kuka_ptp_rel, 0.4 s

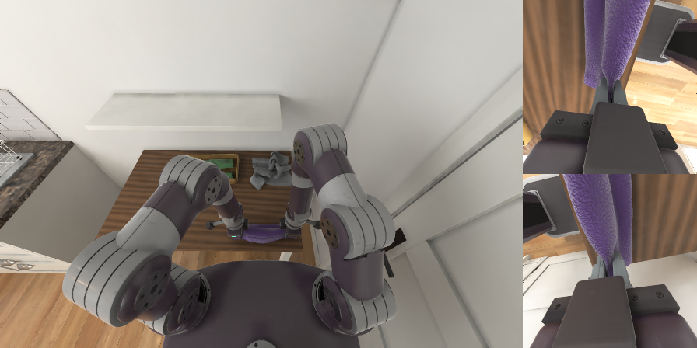R joints -16 36 27 125 0 -12 -74, 314 -114 72, 7 2 -100, 100 0 7, 15. L joints -21 3 75 92 0 7 -69, 309 93 74, 6 -2 -100, -100 1 -6, 12. Torso joints 816. Base. Head 0 52. Camera 17 0 845, 61 0 -79, 0 -100 0

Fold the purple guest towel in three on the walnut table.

R: PTP_REL {A1 1.16, A2 -2.54, A3 -4.06, A4 -1.21, A5 0.96, A6 9.42, A7 -2.26}
R: GRIP(9.6)
L: PTP_REL {A1 1.33, A2 -0.06, A3 -5.04, A4 -1.39, A5 -0.12, A6 8.22, A7 -1.24}
L: GRIP(6.5)
